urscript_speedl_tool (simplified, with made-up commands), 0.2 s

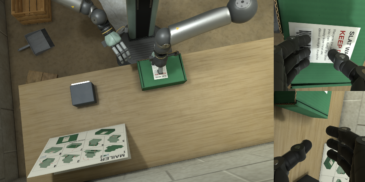R -63 1005 376, 50 51 -70, 30 -86 -41, 24, tips 0 -22 145, 23 20 146, 0 20 147, -23 20 146. L 119 1056 347, 2 100 -9, 16 -10 -98, 28, tips 0 23 145, 23 -23 147, 0 -23 147, -23 -24 147. Base. Camera 2009, 0 98 20, 100 0 0

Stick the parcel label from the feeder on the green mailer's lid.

right: speedl(in_tool([0.002, 0.000, -0.002, 0.00, 0.00, 0.00]), a=5)
right: rq_move(207)
right: set_thumb([0.000, 0.000, 0.000])
right: set_index([0.000, 0.000, 0.000])
right: set_middle([0.000, 0.000, 0.000])
right: set_ring([0.000, 0.000, 0.000])
left: speedl(in_tool([-0.010, 0.084, 0.000, 0.00, 0.00, 0.00]), a=5)
left: rq_move(188)
left: set_thumb([0.000, 0.000, 0.000])
left: set_index([0.000, 0.000, 0.000])
left: set_middle([0.000, -0.008, -0.003])
left: set_ring([0.000, 0.000, 0.000])
set_base([0.000, 0.000, 0.00])
